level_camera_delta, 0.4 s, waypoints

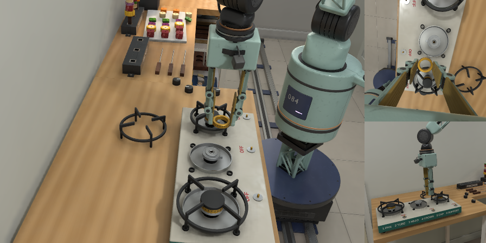R 149 585 846, 1 100 2, -100 1 6, 46. Base. Camera 743, 4 59 81, 100 -7 0

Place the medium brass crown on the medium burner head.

R475528431497500501493 B500500500
